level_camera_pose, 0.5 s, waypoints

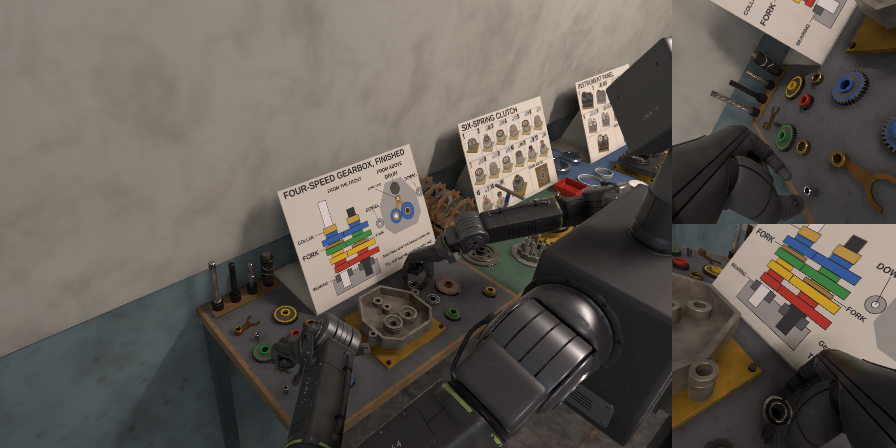R 219 811 915, -13 97 -21, -85 0 52, 15, tips 12 20 104, 13 58 105, 5 37 60, -8 34 53, -18 33 48. L -61 765 596, -21 97 -12, 49 0 -87, 9, tips 12 -24 105, 13 -54 105, 5 -37 62, -8 -34 56, -18 -33 50. Base. Camera 825, 2 57 82, 100 -3 0
R555703479487597479415500552015t500500500i500500500m500500500r500500500l500500500 L485691399479597488549500413009t500500500i500500500m500500500r500500500l500500500 B500500500

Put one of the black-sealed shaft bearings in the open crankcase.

R551690469487597479415500552000t501516496i502486497m500500495r500500498l501500497 L485691399479597488549500413008m499500500
